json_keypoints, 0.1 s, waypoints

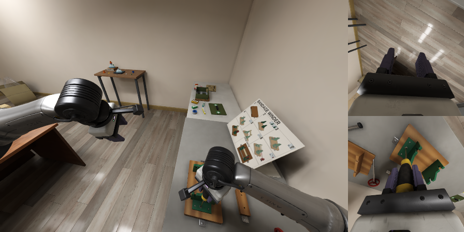R 442 17 191, 0 0 -100, 44 90 0, 30. L 404 352 369, 39 13 -91, -78 -47 -40, 52. Base. Head 29 37. Camera 236 42 655, 70 38 -60, 48 -88 0
{"right": {"points": [442.3, 17.4, 310.6, 430.9, -5.2, 190.6, 453.1, 39.7, 190.5]}, "left": {"points": [357.1, 336.7, 478.2, 375.7, 334.6, 354.3, 432.1, 368.8, 383.1]}, "base": [0.0, 0.0, 0.000], "head": [0.500, 0.645]}

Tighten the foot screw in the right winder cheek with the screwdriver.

{"right": {"points": [441.5, 16.7, 307.6, 432.1, 13.2, 187.6, 450.7, 20.6, 187.6]}, "left": {"points": [357.1, 337.5, 478.4, 375.7, 335.0, 354.5, 432.3, 369.0, 383.2]}, "base": [0.0, -0.1, 0.000]}
